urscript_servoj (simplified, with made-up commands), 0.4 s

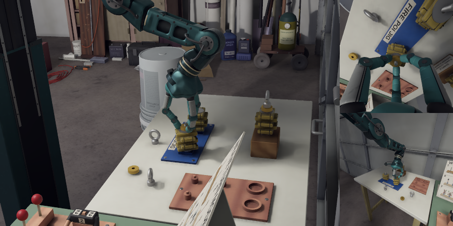R joints -5 46 27 -11 -111 -16, 522 19 90, 0 0 -100, 93 36 0, 22, tips 0 -20 152, 16 9 151, -17 10 151. Torso joints 809. Base. Camera 1071 -977 647, -47 78 -42, 87 49 -5
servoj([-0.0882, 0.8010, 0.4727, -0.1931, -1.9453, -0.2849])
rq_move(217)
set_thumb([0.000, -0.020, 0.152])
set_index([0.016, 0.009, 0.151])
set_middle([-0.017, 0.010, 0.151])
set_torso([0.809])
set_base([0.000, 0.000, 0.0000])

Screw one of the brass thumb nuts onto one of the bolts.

servoj([-0.0806, 0.8117, 0.4534, -0.1596, -1.9451, -0.2351])
rq_move(243)
set_thumb([0.000, 0.009, 0.134])
set_index([-0.016, -0.010, 0.125])
set_middle([0.016, -0.010, 0.124])
set_base([0.000, 0.000, -0.0001])
